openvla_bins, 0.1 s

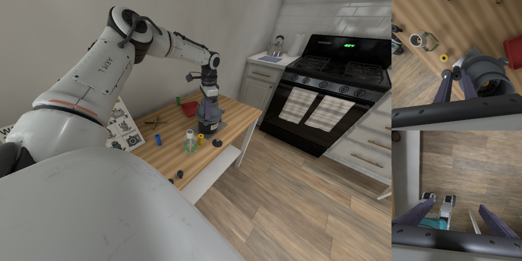R 315 192 99, 0 74 67, 71 47 -52, 128. L 56 -80 679, 0 74 67, -22 -65 73, 25. Base. Head 45 42. Camera 564, 0 -74 -67

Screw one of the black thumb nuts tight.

128 128 128 128 128 128 255 128 128 128 128 143 142 0 128 128 128 128 128
